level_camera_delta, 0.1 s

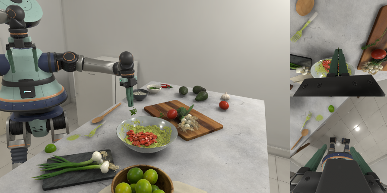R -517 263 936, 0 100 0, -94 0 -33, 80. L -59 450 1011, 11 98 -15, 78 1 63, 1. Camera 575, 1 37 93, 100 -3 0

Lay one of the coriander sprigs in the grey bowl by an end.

R500500500500500500500 L529500456498488498499
